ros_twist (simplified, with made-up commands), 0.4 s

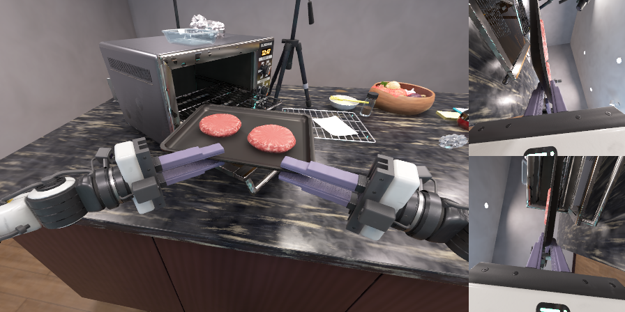R 449 -37 191, 37 93 -1, -1 0 -100, 18. L 472 102 190, 61 -80 0, 0 0 100, 18. Camera 157 14 428, 79 13 -59, 16 -99 0

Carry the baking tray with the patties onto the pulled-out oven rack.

right_twist: {linear: {x: 0.139, y: -0.046, z: -0.010}, angular: {x: 0.00, y: 0.00, z: 0.00}}
right_gripper: {position: 0.009}
left_twist: {linear: {x: 0.103, y: -0.045, z: -0.009}, angular: {x: 0.00, y: 0.00, z: 0.18}}
left_gripper: {position: 0.009}
